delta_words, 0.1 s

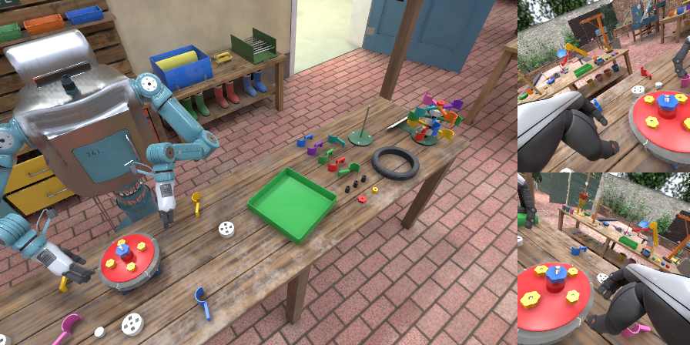R -567 803 386, 23 95 22, 69 0 -73, 40, tips 15 19 124, 24 74 125, 6 74 125. L -350 772 532, -27 95 -14, -47 0 88, 20, tips 15 -22 125, 15 -71 126, 6 -43 74. Base. Camera 946, -3 72 69, 100 4 0

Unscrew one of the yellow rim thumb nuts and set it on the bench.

R right 0 open 8t500487502i497515502m499481487 L open 1t500500500i499499500m500500500 B500500500
